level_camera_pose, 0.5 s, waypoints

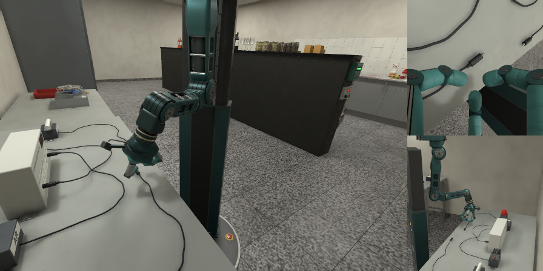R -201 360 548, -29 82 50, 33 -41 85, 24, tips 0 -20 137, 18 10 136, -17 10 137. Base. Camera 421, 2 41 91, 100 -5 0
R450590387471582550533459585024t500500500i500500500m500500500 B500500500

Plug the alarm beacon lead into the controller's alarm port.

R446602394470583547538465585024
